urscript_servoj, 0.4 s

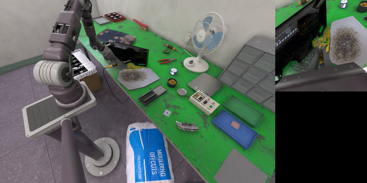R joints -45 61 5 114 -112 37 -11, 503 287 68, 57 -11 -82, -19 -98 0, 20. Camera 156 -400 631, 38 50 -78, 79 -61 0
servoj([-0.7929, 1.0637, 0.0936, 1.9863, -1.9583, 0.6459, -0.1961])
rq_move(209)

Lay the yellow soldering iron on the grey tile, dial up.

servoj([-0.6870, 1.0730, 0.0590, 2.0277, -1.9181, 0.6517, -0.1026])
rq_move(227)
